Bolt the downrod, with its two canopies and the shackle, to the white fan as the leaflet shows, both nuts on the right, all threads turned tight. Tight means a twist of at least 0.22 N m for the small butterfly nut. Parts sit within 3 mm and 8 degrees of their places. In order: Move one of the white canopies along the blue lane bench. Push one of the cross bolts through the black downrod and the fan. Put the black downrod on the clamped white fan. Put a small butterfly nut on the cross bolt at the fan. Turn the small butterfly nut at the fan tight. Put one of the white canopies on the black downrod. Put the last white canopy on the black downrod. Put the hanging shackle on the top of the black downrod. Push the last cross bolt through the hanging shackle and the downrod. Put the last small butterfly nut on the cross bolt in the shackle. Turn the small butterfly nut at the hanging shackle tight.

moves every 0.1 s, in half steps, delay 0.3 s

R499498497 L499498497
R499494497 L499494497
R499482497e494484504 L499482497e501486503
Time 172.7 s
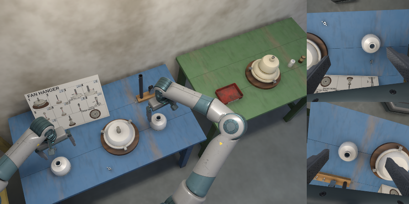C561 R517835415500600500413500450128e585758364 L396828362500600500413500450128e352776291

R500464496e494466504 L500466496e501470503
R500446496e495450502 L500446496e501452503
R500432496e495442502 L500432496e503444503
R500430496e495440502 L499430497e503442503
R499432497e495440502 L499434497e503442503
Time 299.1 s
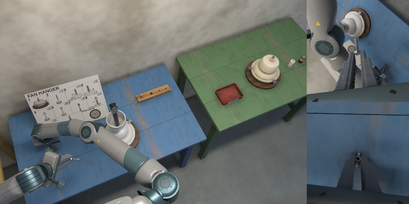C561 R360911394500600500404500472013e438807379 L416798344521582554470558424012e338790280

R504460500
hold
hold
hold
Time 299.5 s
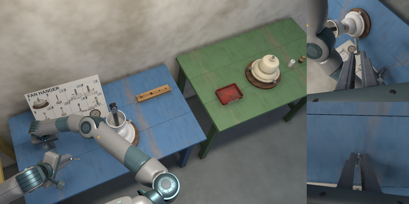C561 R361901394500600500404500472013e438799381 L416798344521582554470558424012e338790280

hold
hold
hold
R504498500
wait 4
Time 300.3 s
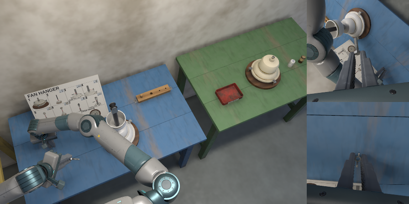C561 R361899394500600500404500472013e439798381 L416798344521582554470558424012e338790280

R499466508498502506500
R494432519495506511500
R490386535492508518500
R492356546488512523500 L506500502498498499500
R500338558484512528500 L512508522496494490500
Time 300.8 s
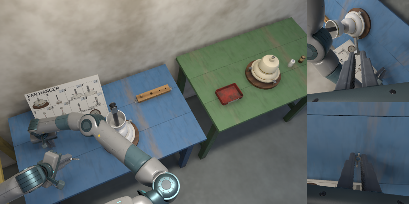C561 R360896395498600499404498473013e440796383 L416798344521582554470558424012e338790280

R512334566483514530500 L520518550490488476500
R530340573480514533500e606428574 L531536587482478460500
R548346578479516535500 L538550618474472448500
R568358580476516536500 L543562635468466441500
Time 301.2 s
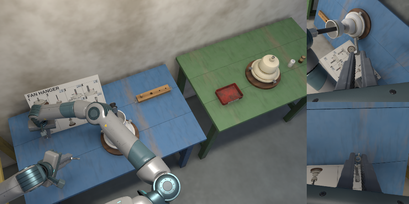C561 R359872403484599493404483480013e451783393 L417799347523582553475557422012e339792282

R587370582474516537500 L543568641465464438500
R607388581474516537500 L543574641464464442500
R623404579474516537500 L544576640462466445500
R636422574472514536500e692524554 L547578637462470450500
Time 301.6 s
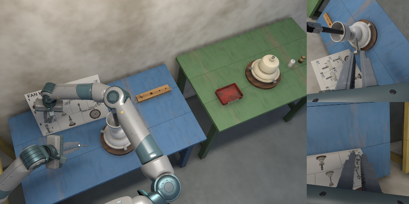C561 R368849416465592484407463491013e474773406 L423808367540581544504546411012e346804292

R647436570472514536500 L550576636463472454500
R654450562470512535500 L556576632465474459500
R659462555471512533500 L559572624469478465500
R662472548469512533500 L560552596478484476500
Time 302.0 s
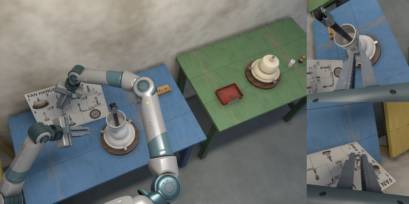C561 R389836429445580476417445506013e506774416 L431820389556575534529521407012e358815303

R666480539469510533500e670568486 L552530563
R670486529468510534500e664566475 L535510530
R671490517466510536500e658562464
R672496502463510537500 L504496500500498500500
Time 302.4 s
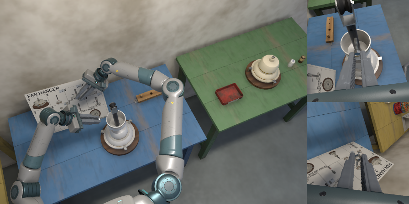C561 R414831438430564469429433521013e536784417 L440830406565571529540500408012e372819313

R671498489462508538500
R670500467460506540500
R663496442456506542500 L502498496
R641490407454504544500
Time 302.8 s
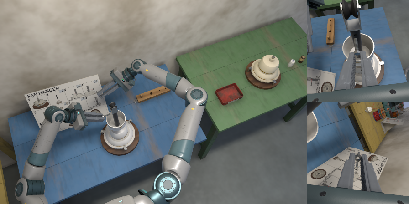C561 R442830440417542463445426539013e563794409 L442831408565570529541500409012e373819314

R611484384456502544500
R557482394466500534500
R509488421479500519500
R484494456
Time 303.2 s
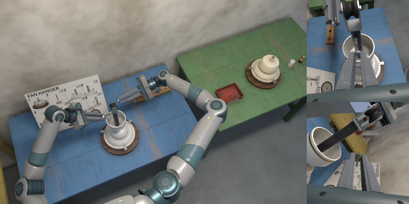C561 R465830428409512460465427558013e584798397 L443831408565570529541500409012e373819315

R482498480
hold
hold
hold
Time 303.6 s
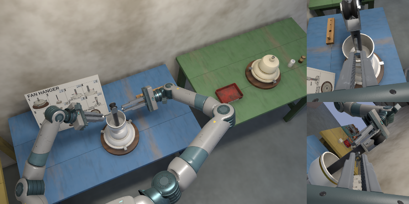C561 R466829419409500459471429565013e588798394 L442831408565570529541500409012e373819315

hold
hold
hold
R495498496
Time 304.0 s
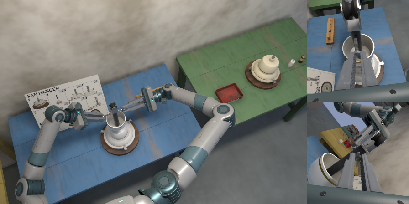C561 R466828418409500459471429565013e588798394 L442831408565570529541500409012e374819315

L500498496
hold
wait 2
R500498496
hold
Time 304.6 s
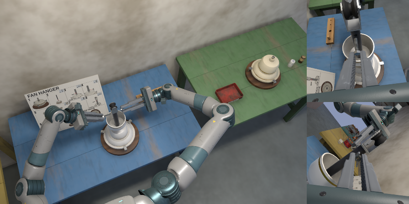C561 R465829418409500459471429565013e588798394 L442831408565570529541500409012e373819314

hold
L505496498
L509496499
L512498503
L514498504
L514498504
L514498504
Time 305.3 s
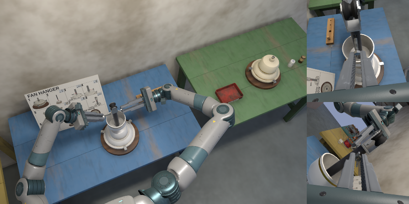C561 R465829418409500459471429565013e588798394 L443831408565570529541500409012e374819315

L514498504
L514498504
L514498504
L514498504
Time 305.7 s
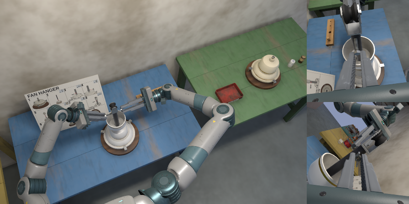C561 R465829418409500459471429565013e588798394 L445831409565570529541500409012e376819316

L516498502
L516498502
L516498502
L514498504
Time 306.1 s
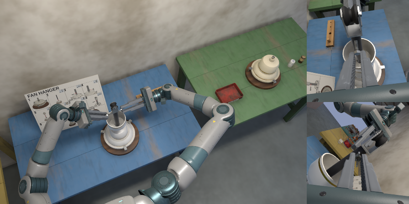C561 R465829418409500459471429565013e588798394 L448831410565570529541500409012e377819317

L514498504
L514498504
L514498504
L514498504
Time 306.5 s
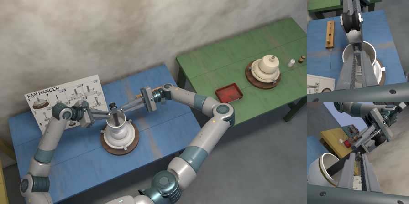C561 R465829418409500459471430565013e588798394 L450831411565570529541500409012e379818318

L510498502
hold
hold
L502498496
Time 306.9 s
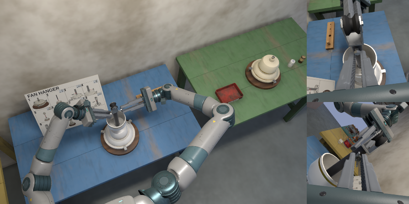C561 R465829418409500459471429565013e588798394 L452831412565570529541500409012e381818319

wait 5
L502498496
hold
hold
hold
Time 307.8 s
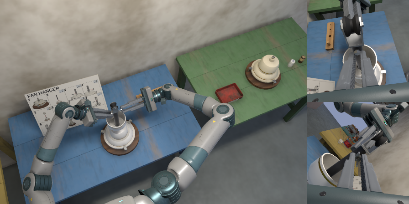C561 R465829418409500459471429565013e588798394 L453831412565570529541500409012e381818320

R497498497
hold
R494498493
R490496492
R485496489
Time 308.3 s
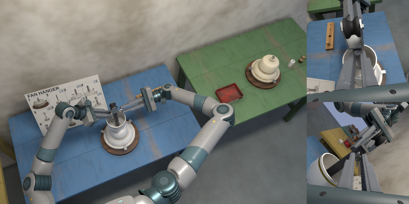C561 R465829418409500459471429565013e588798394 L453831412565570529541500409012e381818320

R483496489
R483498489
R485498489
R489498491
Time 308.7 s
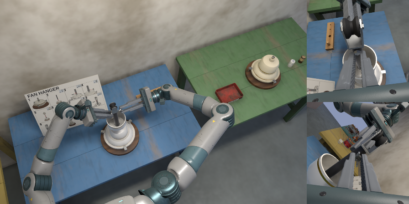C561 R463828417409500459471429565013e587798394 L453831412565570529541500409012e381818320

R492498494494500498500
R493498495466500484500
R495498496429500468500
R496498494400500454500
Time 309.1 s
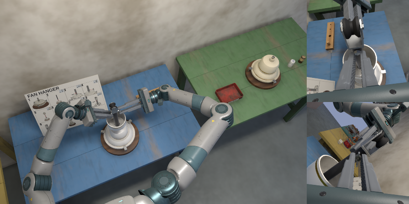C561 R462829416409500459471430565013e587799395 L452831412565571529541500409012e381818319

R496498494385500448500
R496498494382500446500
R496498494380500446500
R496498494380500444500e495494507
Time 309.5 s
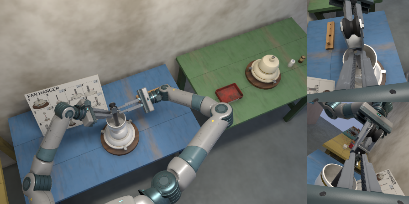C561 R461829416409500459461471587013e586799395 L452831412564571529541500409012e381818319

R496498494380500444500
R498498495380500444500
R496498494380500444500
R498498495380502444500
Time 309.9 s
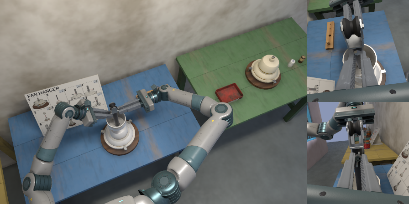C561 R461829416409500459463542583013e586798395 L452831412564571529541500409012e381818319

R498498495382502445500
R498498495382502446500
R496498494380500446500
R496498494380500446500
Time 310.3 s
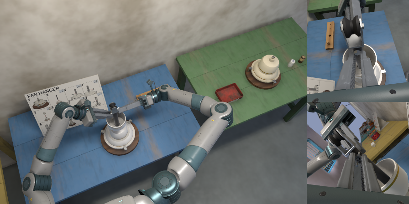C561 R461829416409500459483591538013e586798395 L452831412565571529541500409012e381818319

R496496494385500448500
R498496495417500461500
hold
hold
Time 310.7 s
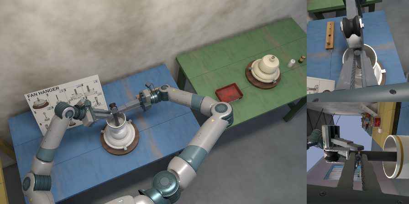C561 R461829416409500459512596474013e586798395 L452831412564571529541500409012e381817319

hold
hold
hold
R496498494498500499535
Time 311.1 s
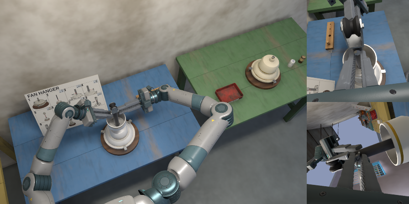C561 R461829416409501459521587455013e586798395 L452831412564571529541500409012e381818319

hold
hold
hold
R508484492
R519458480
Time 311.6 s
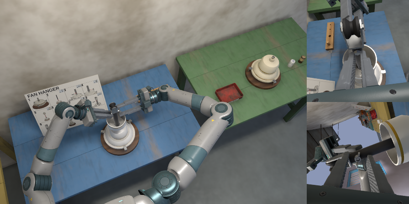C561 R461829416409501459521587454048e586798395 L453831412565571529541500409012e381818319

R522436479
R514426488
R498436516
R480456544
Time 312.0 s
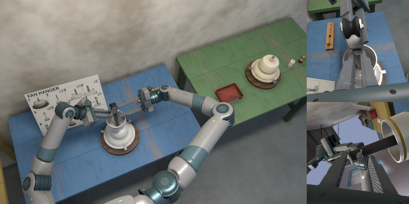C561 R463824414409501459521586454048e589796393 L453831412565570529541500409012e381818319

R469484563
R465514568 L499498497500502500500
R472542556
R484560534
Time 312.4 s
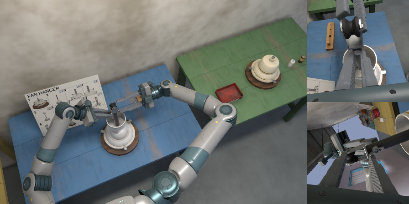C561 R461816419409501459521586454049e587796394 L453831412565570530542500409012e381818319

R498564499
R514554467
R524530443502500501500
R533500427
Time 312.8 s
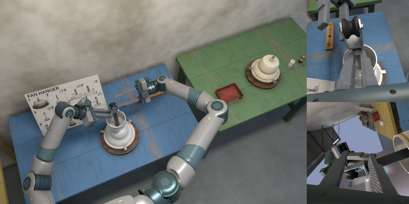C561 R458824426409500459521586454048e580799399 L453831412565570529541500409012e381817320

R529466430
R523440445 L499498497
R509430473
R495432507
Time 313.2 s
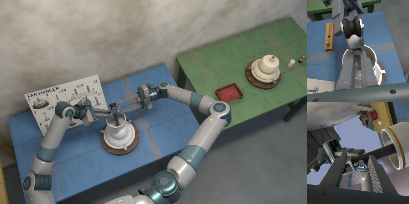C561 R462827417409500459520587455048e587798395 L453831412565570528540500408012e381818320

R481452535
R471478559
R469512565
R471542559e440518544
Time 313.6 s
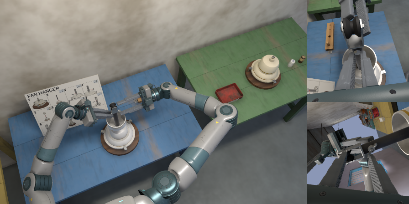C561 R462817416409501459521587455049e589796393 L453831412565570529541500409012e381818319

R482560538
R496566505
R510554472
R524532443
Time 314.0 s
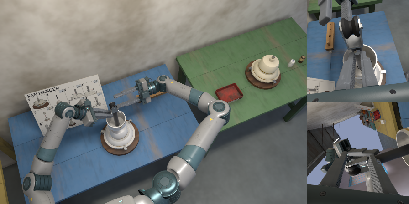C561 R458821426409500458521587455048e581798399 L453831412565570529541500409012e381818320

R532502429
R533468425
R524444443
R511430468
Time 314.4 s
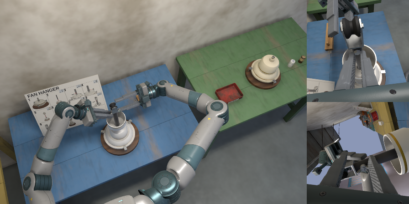C561 R460828420409500459520587454048e584799397 L453831412565570528540500408012e381818320

R494434504
R481450535
R472478558
R467508569
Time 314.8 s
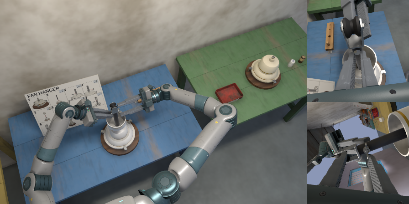C561 R463819414409500459521587455049e590796392 L453831412565570529541500409012e381818320

R471538559
R479558539
R495566507
R512558472
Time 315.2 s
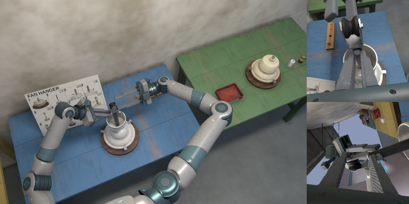C561 R458818424409500458521587455048e583798398 L452831412565570529541500409012e381818319

R524534447
R532506429
R530472428
R525444441
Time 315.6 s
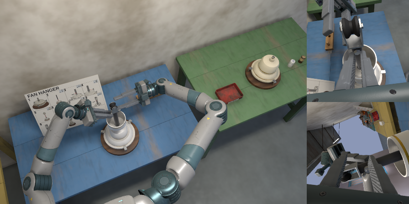C561 R459828423409500459520587455048e582800398 L453831412565570528540500408012e381818320

R512432466
R497430501
R483450530
R474480552
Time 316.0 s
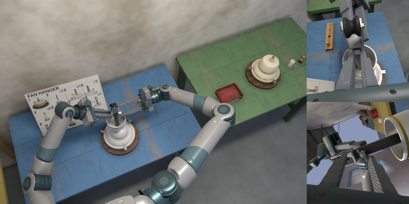C561 R463822414409500459521587455049e590796392 L453831412565570529541500409012e381818320

R474502552
R481510535
hold
hold
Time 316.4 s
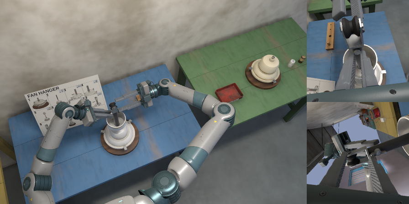C561 R460817420409501458521587455049e586797396 L452831412565570529541500409012e381818319

hold
hold
R518498508500500500497
R535502510504500502500
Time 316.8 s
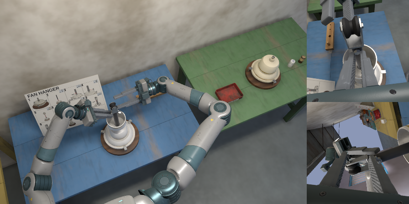C561 R459818422409500458521587455048e584798397 L453831412565570529541500409012e381818320

R541522495518500508500
R531546472536498517500
R521562461551496523500
R510562465558498528500
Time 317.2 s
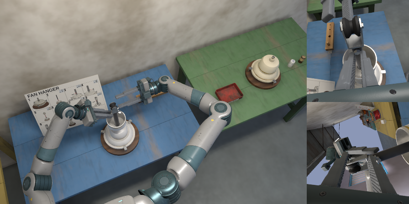C561 R463819424409500459520588457045e585798396 L453831412565570529541500409012e381818320

R497540475559498529500
R482516480561500530500
R473498482562500528500e486500514
R470494483558500526500
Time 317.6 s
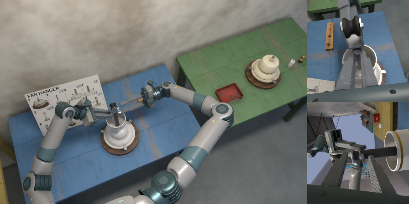C561 R465828419409500458507598484045e587799395 L453831412565570529541500409012e381818320

R479494487542500520500
R490498492523500512460
R500498496509500504460
R502498496502500501472
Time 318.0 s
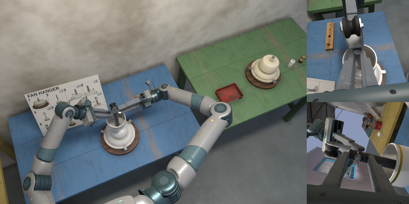C561 R461828417410500457493598516045e585799396 L453831412565570529541500409012e381818320

hold
R500498496493500495500
R500498496459500479500
R499498497419500460500
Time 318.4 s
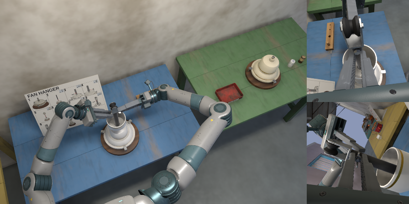C561 R461828416409500458490598519014e585799396 L453831412565570529541500409012e381818319

R499498497386500446500
R499498497372500438500
R500498496366500436500
R500496496365500435500
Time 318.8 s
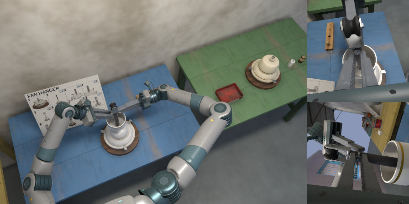C561 R461829416409500458507599486014e585799396 L453831412565570529541500409012e381818320

R500496496365500435500
R499496497366500438500
R499496497377500442500
R497496497390500448500
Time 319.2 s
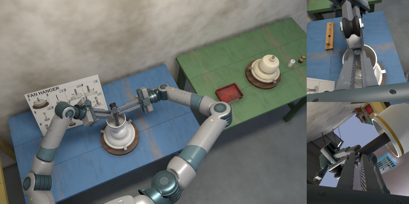C561 R461829416410500457536556425014e585798396 L453831412565571529541500409012e381817320

R497496497399500451500
R497496497404502454500
R497496497404502456500
R498496495406502456500e495496507
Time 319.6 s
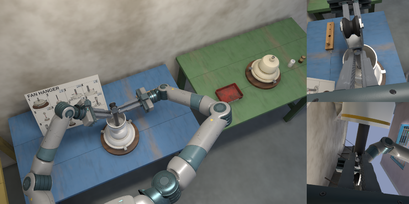C561 R461829416410500457543489410013e585798396 L452831412565570529541500409012e381818319

R498496495404500456500
R497496497404500456500
R497496497402500455500
R498496495402502455500
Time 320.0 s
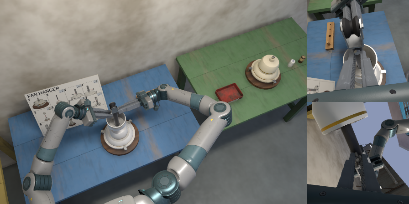C561 R461829416410500457533438429013e585798396 L452831412565571529541500409012e381817320

R498496495403502453500
R498496495406502455500
R498498495430500466500
hold
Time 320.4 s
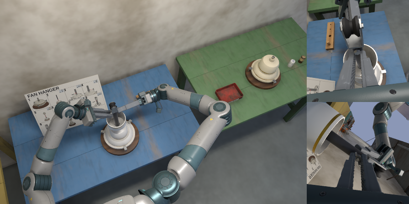C561 R460829416410500457514406469013e585797396 L452831413565570529541500409012e381817319

R500498496476500490500
hold
hold
hold
